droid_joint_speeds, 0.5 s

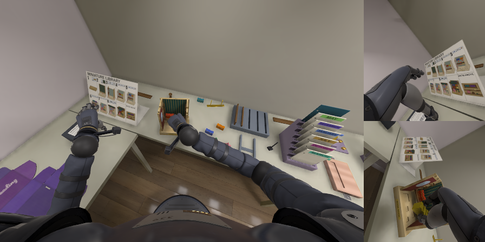R joints 31 17 -62 111 -5 -71 21, 509 27 131, 45 -15 -88, 70 67 24, 7, tips 15 31 124, 16 61 125, 7 45 64, -10 41 58, -21 41 52. L joints -12 26 8 130 -16 -53 42, 500 397 215, 58 27 -77, -69 -32 -64, 96, tips 15 12 123, 21 -106 124, 4 -106 125, -13 -107 122, -28 -104 102. Torso joints 747. Base. Head 0 52. Camera 125 0 671, 62 0 -79, 0 -100 0

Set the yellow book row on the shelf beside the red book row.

[0.02, -0.39, 0.05, -0.45, -0.48, -0.39, 0.42, 1.00, 0.000, 0.000, 0.000, 0.000, 0.000, 0.000, 0.000, 0.000, 0.000, 0.000, 0.000, 0.000, 0.000, 0.000, 0.000, 0.00, 0.00, 0.00, 0.00, 0.00, 0.00, 0.00, 0.00, 0.000, 0.000, 0.000, 0.000, 0.000, 0.000, 0.000, 0.000, 0.000, 0.000, 0.000, 0.000, 0.000, 0.000, 0.000, 0.000, 0.000, 0.000, 0.000, 0.00, 0.00]
